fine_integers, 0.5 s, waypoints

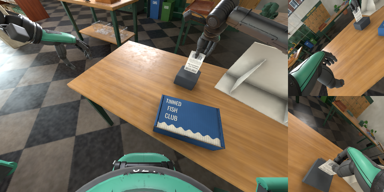R 608 -278 981, -1 0 -100, 83 -55 -1, 0, tips 15 40 124, 21 51 124, 4 51 125, -13 47 122, -28 49 109. L 505 271 1015, 7 -7 -100, -76 64 -10, 65, tips 16 -7 125, 21 -87 125, 4 -87 125, -12 -87 122, -28 -89 109. Base. Head 0 46. Camera 142 0 1264, 58 0 -81, 0 -100 0
60756,-27822,98073,-27609,-14839,139,0,1543,3979,12353,2149,5062,12443,438,5066,12522,-1275,4684,12201,-2766,4873,10934,50534,27057,101482,-13003,28143,-1394,6515,1559,-672,12462,2127,-8704,12524,387,-8670,12540,-1205,-8703,12177,-2783,-8940,10914,0,0,0,-9,8006

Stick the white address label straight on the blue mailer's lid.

60158,-27381,100846,-27543,-14959,143,0,1719,5366,11818,2002,4411,12170,389,4669,12275,-1273,4672,12199,-2757,4928,10929,50550,27056,101490,-13002,28136,-1392,6539,1541,-648,12460,2132,-8708,12523,389,-8644,12540,-1204,-8715,12178,-2781,-8950,10954,-3,0,-2,-11,8005
